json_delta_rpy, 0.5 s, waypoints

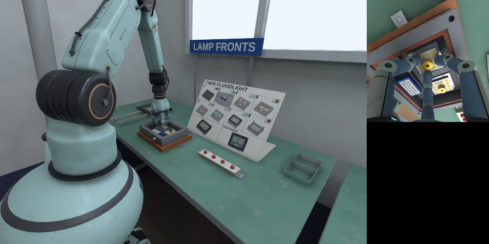R 348 292 54, 0 1 -100, 64 -77 -1, 28, tips 0 -22 147, 18 11 146, -19 11 146. Base. Camera -64 -452 450, 55 73 -41, 80 -60 -1

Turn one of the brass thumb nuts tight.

{"arm": {"position": {"x": -0.3, "y": 1.0, "z": -1.1}, "rotation": {"roll": 0.0, "pitch": 0.1, "yaw": -0.1}, "grip": 0.08, "thumb": {"thumb_x": 0.0, "thumb_y": 9.8, "thumb_z": -0.5}, "index": {"index_x": -6.7, "index_y": -4.3, "index_z": 0.1}, "middle": {"middle_x": 6.3, "middle_y": -3.1, "middle_z": -0.1}}}
